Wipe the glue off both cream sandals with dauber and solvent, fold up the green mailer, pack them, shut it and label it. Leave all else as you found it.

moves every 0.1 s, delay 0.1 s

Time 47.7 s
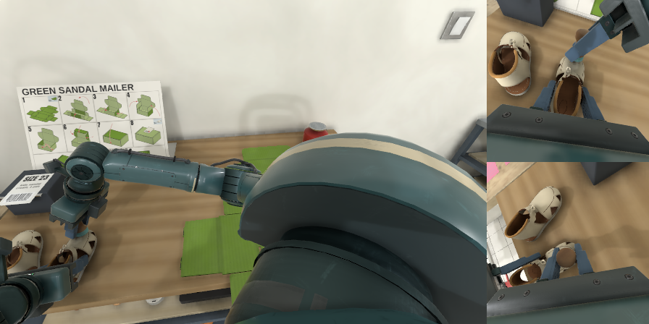C538 R402614333453588493511514598027e500585343 L408618318485564576598500520047e395554210 E440538

R502502490
R502502490
R502502490
R502502491
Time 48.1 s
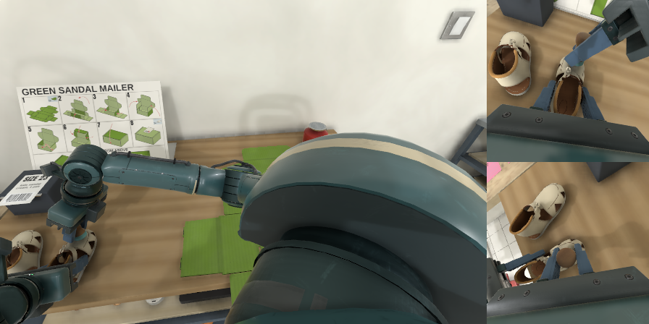C538 R403613330453588493511514598027e500586343 L408618318485564576598500520047e395554210 E440538

R501503496
R500503501
R499504505
R498504508
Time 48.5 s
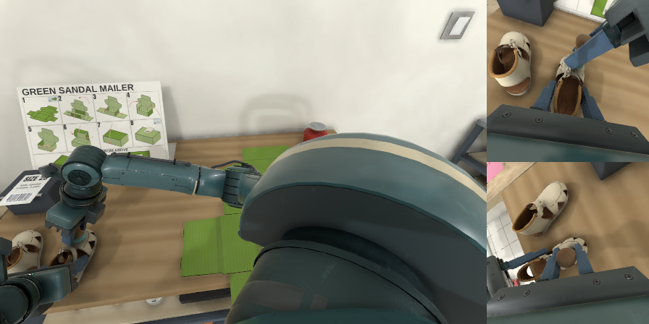C538 R403613330453588492511515598027e500586343 L408618318485564576598500520047e395554210 E440538

R497505510
R498505510
R498505510
R498505509
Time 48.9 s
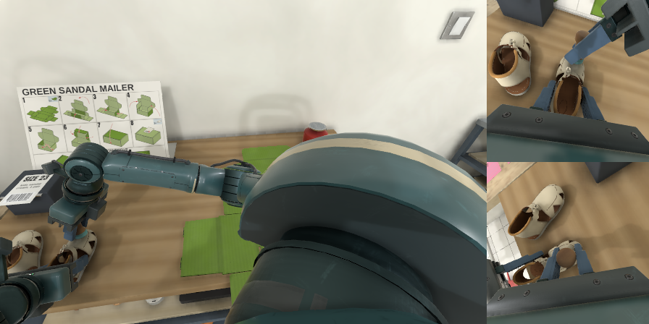C538 R402614333453588492511515598027e500585343 L408618318485564576598500520047e395554210 E440538

R499504504
R501503498
R502502494
R503502491
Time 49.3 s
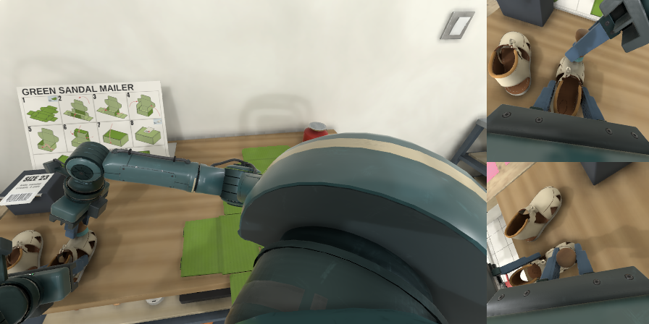C538 R402614333453588493511514598027e500585343 L408618318485564576598500520047e395554210 E440538

R502502490
R502502490
R502502490
R502502490
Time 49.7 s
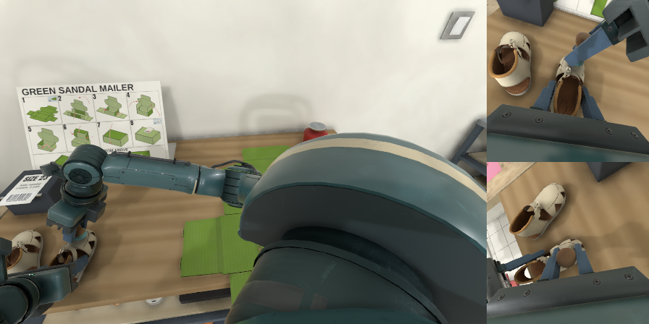C538 R403613330453588493511514598027e500586343 L408618318485564576598500520047e395554210 E440538

hold
hold
R501503497
Re500497502
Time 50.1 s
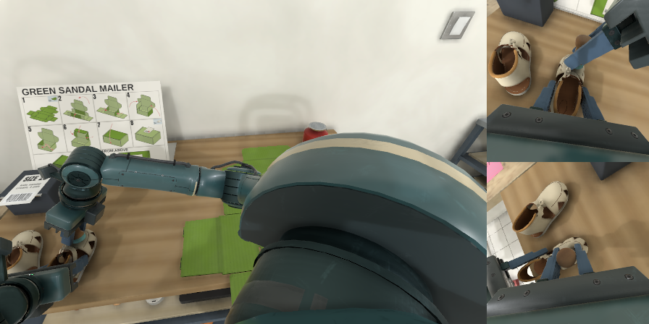C538 R403613329453588493511514598027e500586343 L408618318485564575598500520047e395554210 E440538

hold
hold
R500504501
R499504504
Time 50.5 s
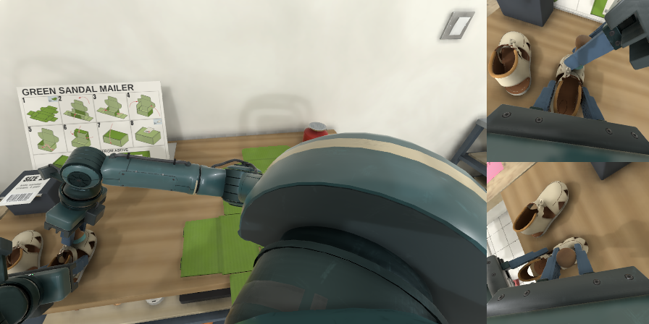C538 R403613329453588492511514598027e500585343 L408618318485564575598500520047e395554210 E440538

R498505507
R498505509
R498505509
R498505510
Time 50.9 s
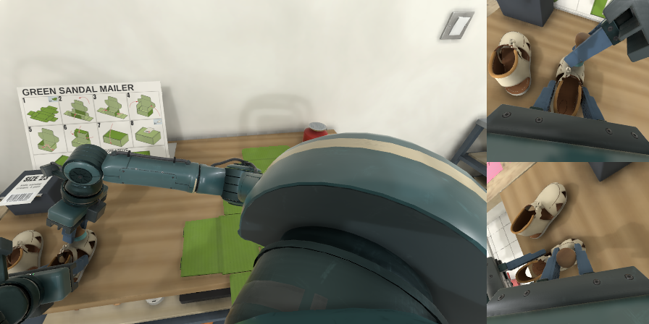C538 R403613331453588492511515598027e500585344 L408618318485564576598500520047e395554210 E440538

R498505510
R498505509
R499504503
R501504498
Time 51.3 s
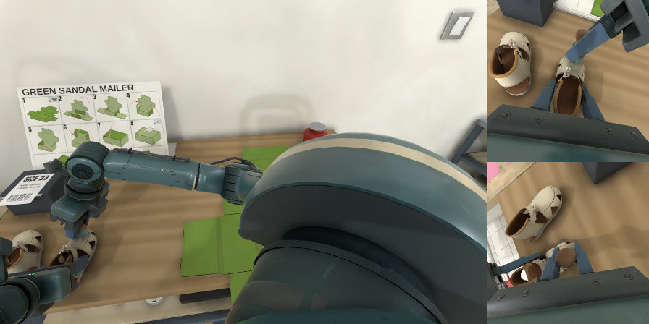C538 R402614334453588492511515598027e500584344 L408618318485564576598500520047e395554210 E440538

R502503494
R503502491
R503502489
R502502489
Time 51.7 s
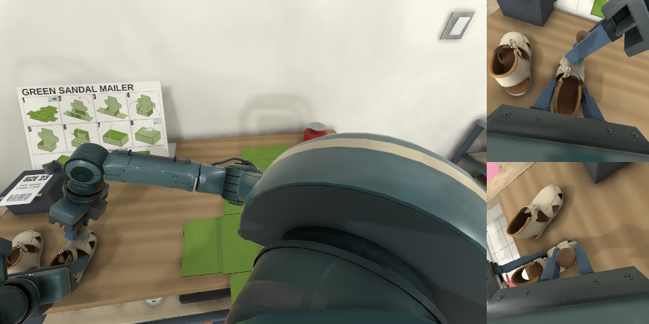C538 R403613331453588493511514598027e500585344 L408618318485564576598500520047e395554210 E440538

R502502490
R502503491
R500503496
R499504501
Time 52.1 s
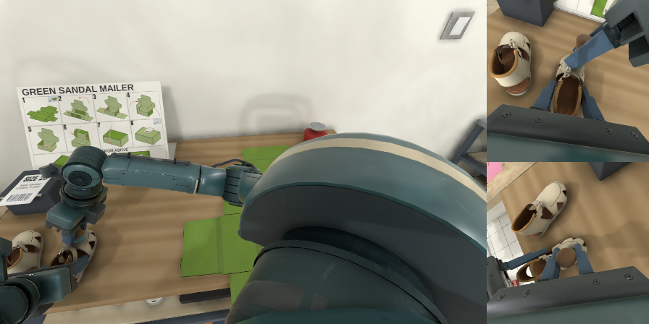C538 R403613329453588493511514598027e500585343 L408618318485564576598500520047e395554210 E440538

R498505504
R498505507
R497505509
R497505510
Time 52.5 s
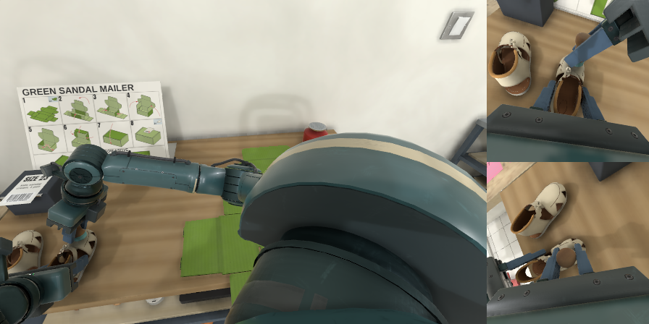C538 R403613331453588492511515598027e500585344 L408618318485564576598500520047e395554210 E440538

R498505509
R499505508
R500504504
R501504499
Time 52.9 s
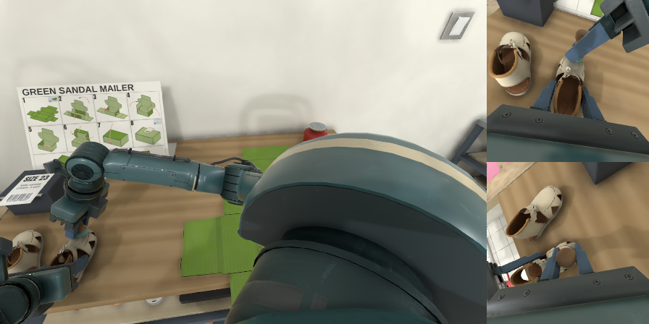C538 R402614334453588492511515598027e500584344 L408618318485564576598500520047e395554210 E440538

R502503495
R502503492
R503502490
R503502489
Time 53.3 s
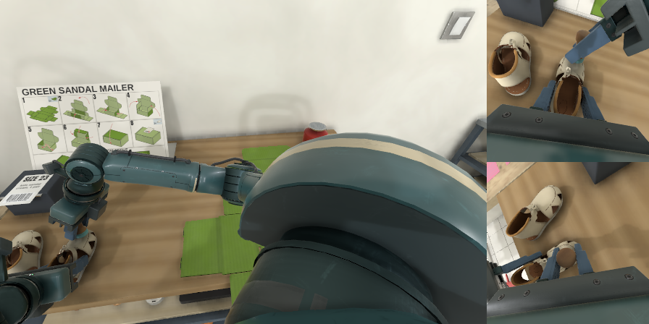C538 R403614332453588493511514598027e500585344 L408618318485564576598500520047e395554210 E440538

R502502489
R502502490
R500503495
R499504502
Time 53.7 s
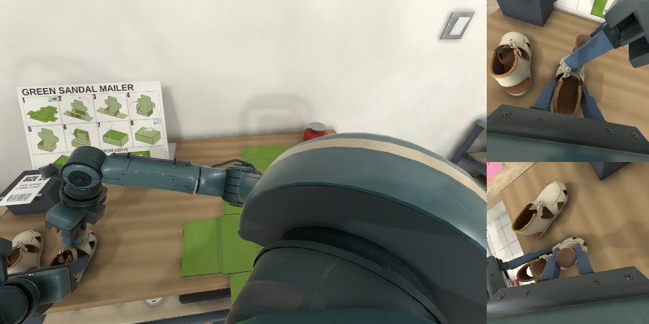C538 R403613329453588493511514598027e500585343 L408618318485564576598500520047e395554210 E440538

R498505505
R498505508
hold
R499505504
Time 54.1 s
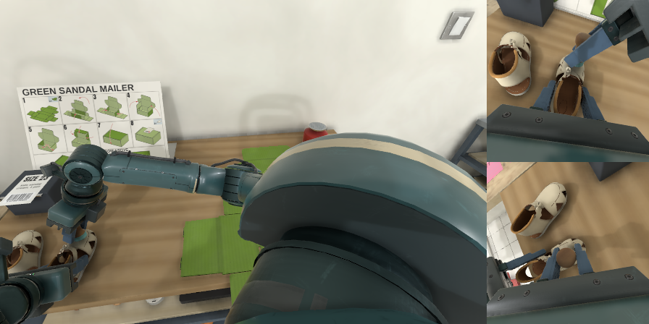C538 R403613331453588492511515598027e500585344 L408618318485564576598500520047e395554210 E440538

hold
hold
R499504505
R498504508
R498505510
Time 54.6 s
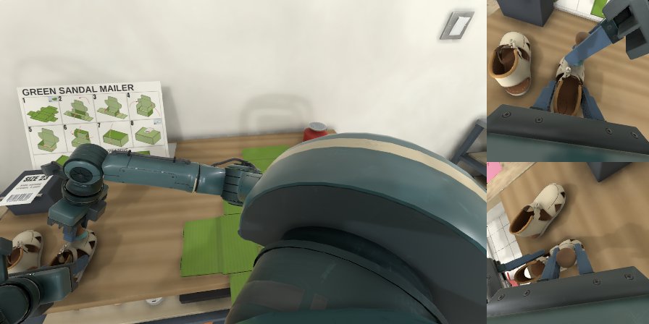C538 R402614333453588492511515598027e500585344 L408618318485564576598500520047e395554210 E440538

R498504509
R499504504
R501503498
R502502494
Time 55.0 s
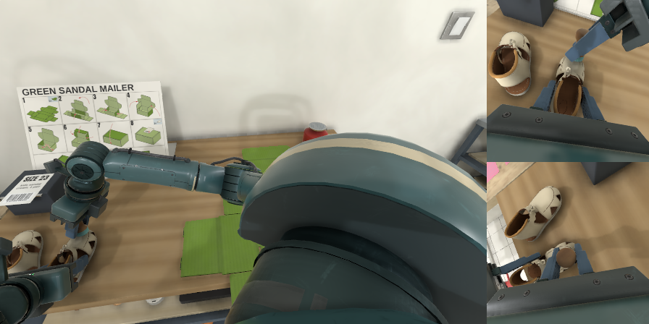C538 R402614334453588493511514598027e500584344 L408618318485564576598500520047e395554210 E440538

R502502491
R502502490
R502501489
R502501490
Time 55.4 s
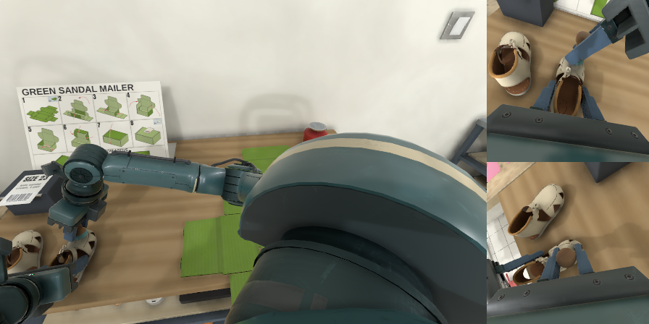C538 R403613331453588493511514598027e500585343 L408618318485564576598500520047e395554210 E440538

R502502491
R501502496
R499503502
R498504506
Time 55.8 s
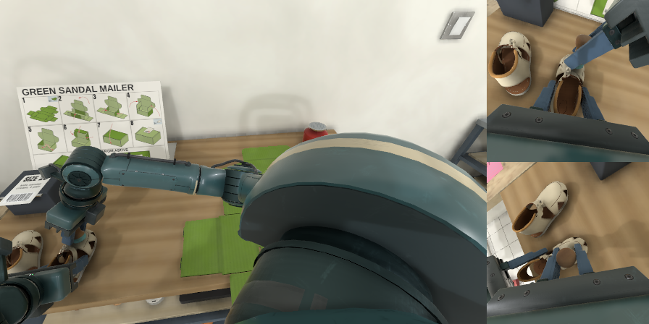C538 R403613329453588492511515598027e500585343 L408618318485564576598500520047e395554210 E440538

R498504508
R498504509
R498505510
R498505510
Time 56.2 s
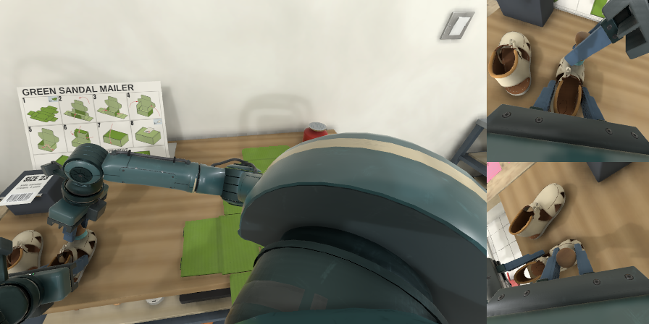C538 R402614332453588492511515598027e500585344 L408618318485564576598500520047e395554210 E440538

R498504508
R499504503
R501503498
R502502494
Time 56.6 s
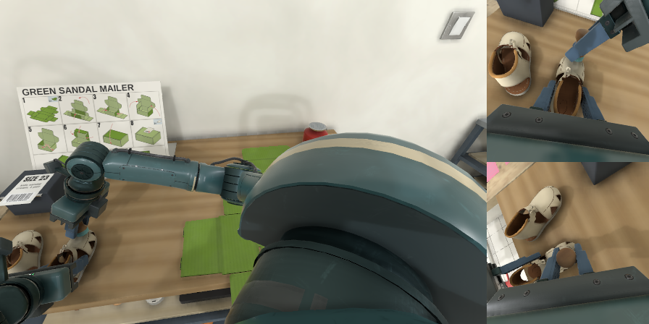C538 R402614334453588493511514598027e500584344 L408618318485564576598500520047e395554210 E440538

R502502491
R502502490
R502501490
R502501490
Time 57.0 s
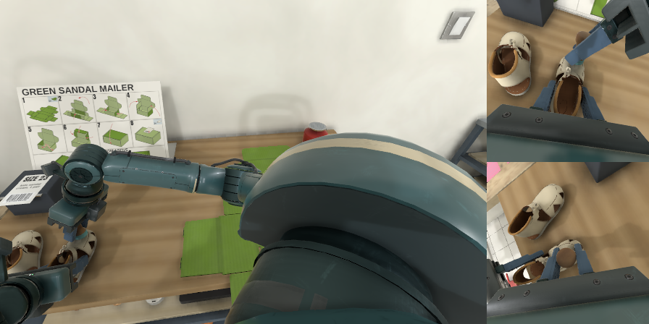C538 R403613331453588493511514598027e500585343 L408618318485564576598500520047e395554210 E440538

R502502491
R501502496
R499503502
R498504506
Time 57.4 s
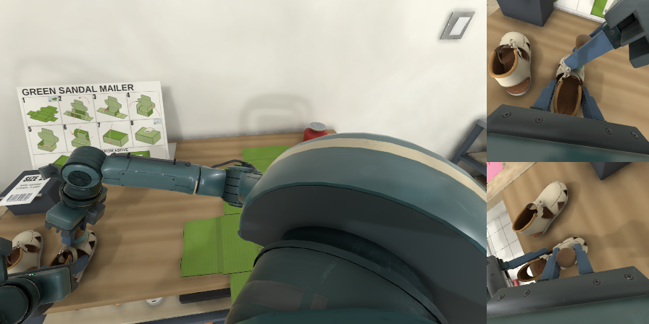C538 R403613329453588492511515598027e500585343 L408618318485564576598500520047e395554210 E440538

R498502508
R500492507500503499500
R501479506500506500500
R501470504500507500500
